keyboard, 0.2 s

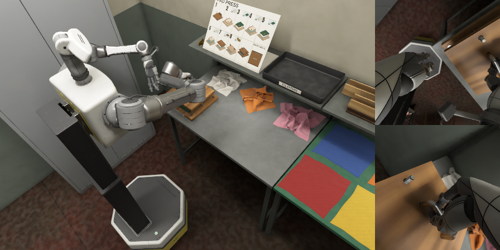R -151 1145 1273, 18 95 -25, 52 13 84, 0, tips 18 48 132, 26 56 134, 6 52 132, -11 55 130. L -308 1034 1254, 60 30 -74, 38 -92 -6, 19, tips 30 -105 101, 28 -152 108, 6 -128 133, -19 -156 105. Base. Camera 2050, -10 76 64, 99 14 0

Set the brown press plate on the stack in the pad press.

R> f2 thumb 5 -5 4 index 0 3 1 ring 0 1 -1
